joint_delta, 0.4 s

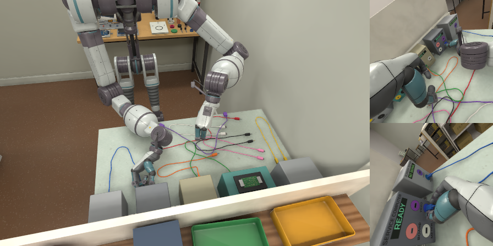R joints 31 -4 -33 82 -56 -74 172, 779 -23 44, 97 5 -25, -5 -93 -35, 13, tips 22 35 154, 23 82 155, 8 55 91. L joints 34 51 -24 119 50 -71 14, 607 256 155, -2 -2 -100, -90 43 1, 13, tips 24 -35 133, 26 -81 135, 9 -55 93. Torso joints 536. Base. Camera 1180 28 943, -63 17 -76, 21 98 4

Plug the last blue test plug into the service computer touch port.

R498503497509503494497499t500500500i500499500m500500506 L500500500500500500500501t500500500i500500500m500500499
